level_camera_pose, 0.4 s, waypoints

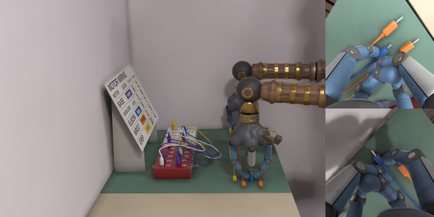R 313 581 1825, 4 95 31, -11 32 -94, 0, tips 0 18 150, 21 0 176, 0 -24 111, -15 -1 179. L 252 582 1321, 0 100 0, -12 0 -99, 0, tips 0 -17 150, 15 0 179, 0 24 112, -13 0 179. Base. Camera 600, -2 25 97, 100 6 0
R578645706504595531489532406000t500500500i500500500m500500500r500500500 L563645580500600500488500401000t500500500i500500500m500500500r500500500 B500500500

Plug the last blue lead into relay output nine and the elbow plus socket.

Rt500503498m500499502r497501501 L563646580500600500488500401000t500497496i496499499m500502501r504500498
